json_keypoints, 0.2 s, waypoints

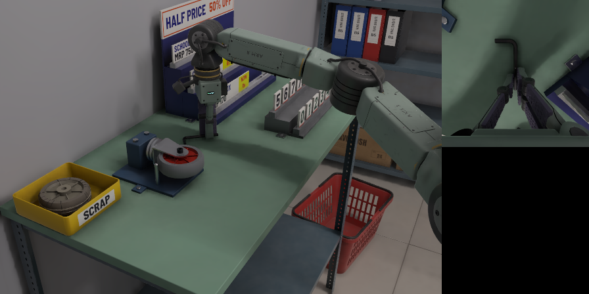R 694 -465 18, -1 0 -100, 30 -96 -1, 6. Base. Camera 563 602 559, 8 -87 -48, -100 -9 0
{"arm": {"points": [695.0, -465.3, 138.2, 690.2, -452.7, 18.3, 697.8, -477.2, 18.1]}, "base": [0.0, 0.0, 0.000]}

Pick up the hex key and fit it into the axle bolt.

{"arm": {"points": [691.7, -464.9, 162.2, 691.3, -453.1, 42.3, 696.7, -472.3, 42.1]}, "base": [0.1, 0.0, 0.000]}
